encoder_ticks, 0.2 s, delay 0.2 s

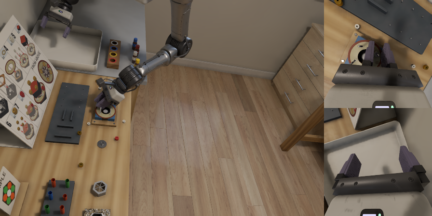R joints -62 -5 12 136 39 -33 123, 145 -258 927, 72 12 -68, 33 -92 19, 94. L joints -26 7 -8 116 25 -54 145, 315 148 854, 52 -40 -75, -61 -79 0, 20. Torso joints 587. Base. Camera 930 567 1657, -68 -18 -71, -47 85 23
1339,1989,2185,3596,2487,1674,3453,94,1752,2123,1958,3373,2330,1433,3696,20,587,0,0,2048

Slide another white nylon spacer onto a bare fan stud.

1339,1989,2184,3595,2487,1675,3453,94,1737,2125,1981,3475,2311,1356,3749,20,587,0,0,2048
